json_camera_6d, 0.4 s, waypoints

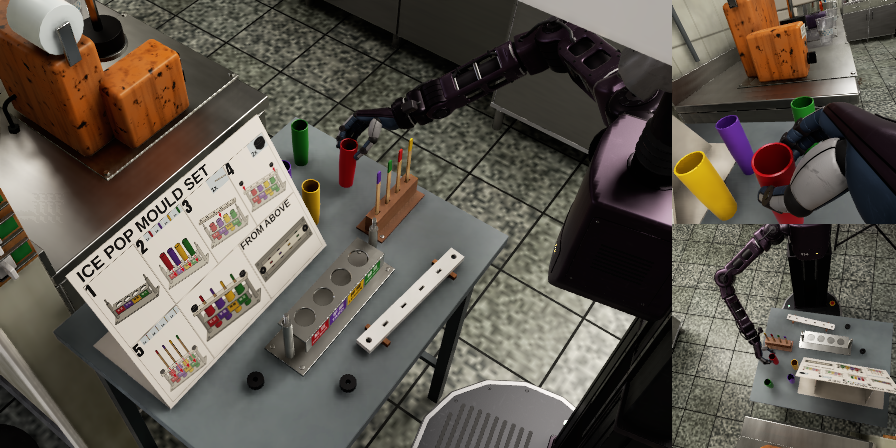R 28 -153 1491, -54 83 12, -74 -54 40, 30, tips 13 17 105, 18 60 105, 3 60 106, -10 55 102, -23 57 92. Base. Camera 1220, 1 -60 -80
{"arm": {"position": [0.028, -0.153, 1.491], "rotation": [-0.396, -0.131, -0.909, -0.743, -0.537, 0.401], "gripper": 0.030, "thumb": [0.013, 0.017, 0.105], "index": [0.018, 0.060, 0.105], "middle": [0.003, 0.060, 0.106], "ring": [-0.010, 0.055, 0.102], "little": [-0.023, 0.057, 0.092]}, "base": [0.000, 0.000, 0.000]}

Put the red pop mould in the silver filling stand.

{"arm": {"position": [0.020, -0.123, 1.405], "rotation": [-0.390, -0.127, -0.912, -0.750, -0.531, 0.395], "gripper": 0.016, "thumb": [0.013, 0.025, 0.103], "index": [0.018, 0.056, 0.104], "middle": [0.003, 0.057, 0.105], "ring": [-0.010, 0.055, 0.102], "little": [-0.023, 0.057, 0.092]}, "base": [0.000, 0.000, 0.000]}
